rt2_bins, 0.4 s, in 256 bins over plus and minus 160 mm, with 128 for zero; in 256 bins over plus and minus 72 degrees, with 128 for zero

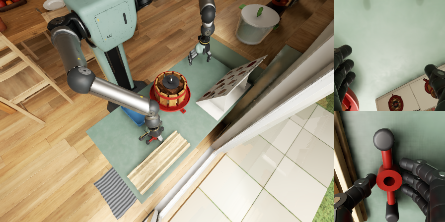R 641 -200 16, 1 0 -100, -100 -1 -1, 36, tips 0 -28 145, 23 24 147, 0 26 147, -23 25 147. L 486 360 133, 0 0 -100, 65 76 0, 108, tips 0 64 145, 23 -62 146, 0 -62 147, -23 -62 147. Base. Camera 883 -359 912, -31 33 -89, 70 71 2

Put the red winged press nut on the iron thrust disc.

0 128 128 128 128 128 128 187 128 126 128 128 122 128 128 130 128 128 123 128 128 128 128 128 128 128 37 128 128 128 128 128 128 128 128 128 128 128 128 128 128 128
